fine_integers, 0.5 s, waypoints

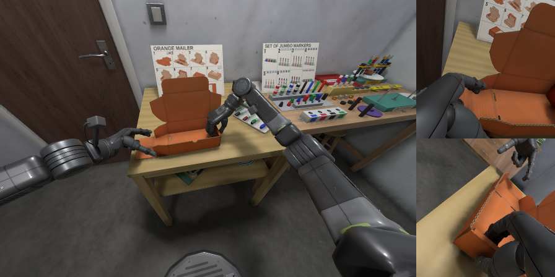R 590 -161 836, 0 1 -100, -12 99 1, 5, tips 17 36 124, 23 56 125, 6 55 124, -11 44 56, -22 42 51. L 537 104 888, 14 -78 -61, -97 -22 7, 96, tips 15 12 123, 24 -106 124, 6 -107 125, -10 -40 69, -21 -39 61. Base. Head -12 36. Camera 160 -18 1268, 68 -17 -71, -21 -98 3
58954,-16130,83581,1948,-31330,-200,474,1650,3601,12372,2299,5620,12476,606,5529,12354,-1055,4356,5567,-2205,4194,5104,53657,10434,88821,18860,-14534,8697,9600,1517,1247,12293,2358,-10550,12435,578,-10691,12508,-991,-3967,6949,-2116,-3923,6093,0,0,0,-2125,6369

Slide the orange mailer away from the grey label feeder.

55422,-14557,83563,1780,-31341,-186,0,1563,5020,11866,2171,5027,12260,571,5128,12151,-1073,4354,5569,-2126,4134,5090,51278,12374,87228,19905,-14190,9429,9600,1548,1256,12311,2352,-10572,12427,592,-10743,12511,-991,-3977,6672,-2107,-3923,5988,-2,4,3,-2113,6372
